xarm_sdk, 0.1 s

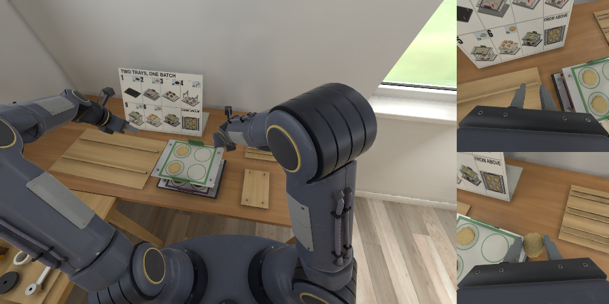R 514 1 155, 51 10 -86, 20 -98 0, 45. L 558 380 196, 43 -26 -87, -52 -86 0, 28. Base. Camera 47 0 719, 60 -1 -80, -1 -100 0
right.set_servo_cartesian([513.7, 1.0, 154.6, 180.0, -31.1, 11.3])
right.set_gripper_position(346)
left.set_servo_cartesian([558.4, 379.7, 195.7, 179.7, -30.0, -31.0])
left.set_gripper_position(220)
base.move(0.0, 0.0, 0.0)

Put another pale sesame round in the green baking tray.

right.set_servo_cartesian([479.3, 41.3, 152.9, 179.9, -31.0, 14.8])
right.set_gripper_position(341)
left.set_servo_cartesian([558.3, 379.8, 195.7, 179.8, -30.0, -31.0])
base.move(0.1, -0.1, 0.0)
